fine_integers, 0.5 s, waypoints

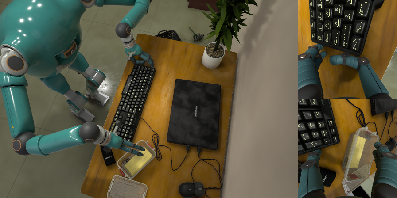R 653 -233 53, 45 24 -86, 87 9 48, 126, tips 0 -76 145, 12 74 147, -12 74 147. L 450 185 -7, 42 -4 -91, -86 -35 -38, 22, tips 0 -25 111, 12 -66 147, -12 -62 148. Camera 865 -372 1037, -24 35 -91, 85 53 -2
65323,-23262,5292,18631,21699,7343,12610,0,-7588,14497,1152,7363,14674,-1151,7363,14674,44992,18489,-732,-23597,16459,-5489,2214,0,-2477,11132,1152,-6594,14671,-1152,-6208,14773

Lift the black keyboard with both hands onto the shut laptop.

64955,-21725,7292,18642,21676,7457,12610,0,-7506,14588,1151,7360,14675,-1151,7360,14675,45785,17215,1268,-23611,16545,-5518,2780,0,-1939,10937,1151,-5965,14720,-1151,-6828,14474
